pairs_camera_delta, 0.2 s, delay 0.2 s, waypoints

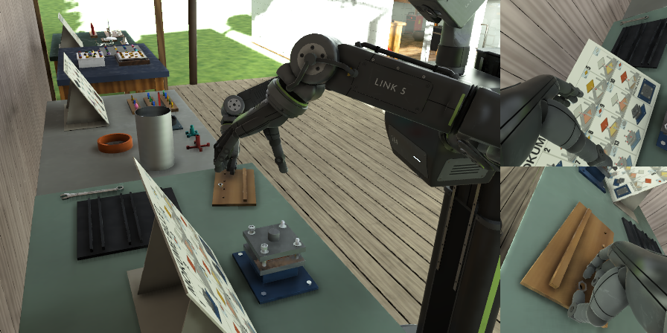R -52 19 1400, 0 91 42, -10 42 -90, 11, tips 14 23 90, 14 56 91, 5 37 62, -9 34 55, -18 33 50. L 4 -3 731, 0 91 42, 98 8 -18, 81, tips 13 10 103, 18 -89 104, 3 -90 105, -11 -90 102, -24 -88 86. Base. Camera 619, 0 -91 -42

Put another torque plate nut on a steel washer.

R: position x=+0 y=+5 z=+3 rotation rx=+0.1 ry=+0.1 rz=+0.3 grip=-2 thumb thumb_x=+0 thumb_y=+3 thumb_z=+0 index index_x=+0 index_y=-3 index_z=+0 middle middle_x=+0 middle_y=+0 middle_z=+0 ring ring_x=+0 ring_y=+0 ring_z=+0 little little_x=+1 little_y=+0 little_z=-1 | L: position x=+0 y=+0 z=+0 rotation rx=+0.4 ry=+0.0 rz=-0.1 | base forward=+0 left=+0 turn_left=+0.0
